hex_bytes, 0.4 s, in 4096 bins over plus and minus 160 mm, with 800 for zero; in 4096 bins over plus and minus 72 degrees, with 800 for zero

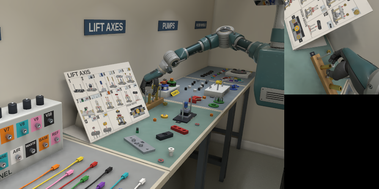R 62 414 1504, 0 99 17, -100 0 -1, 26, tips 15 26 124, 24 67 125, 6 68 125, -10 40 66, -21 39 60. Base. Camera 504, 1 27 96, 100 -5 0

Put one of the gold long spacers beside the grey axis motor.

8008018518038037FEB8F800800800800800800800800800800800800800800800800800800
